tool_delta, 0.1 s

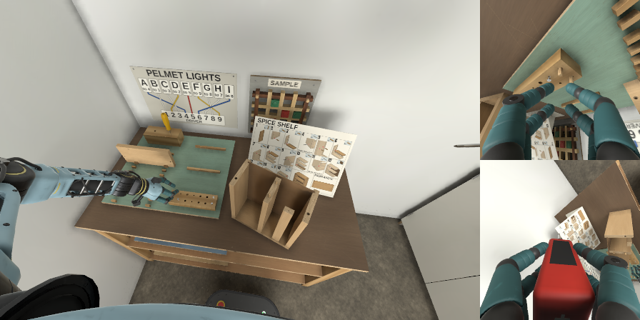R 438 189 179, 8 78 62, -72 48 -50, 33, tips 20 -23 130, 19 26 130, -19 23 130, -19 -25 131. L -287 722 395, 45 84 32, -60 1 80, 15, tips 18 16 131, 19 -16 131, -19 -16 131, -19 16 131. Base. Head 8 52. Camera 817, 0 79 62, 100 0 0

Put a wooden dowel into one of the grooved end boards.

R500500499500500500485t498536480i499445454m499449459r499554455 L502500504499500500501t500500500i500500500m500500500r500500500 B500500500
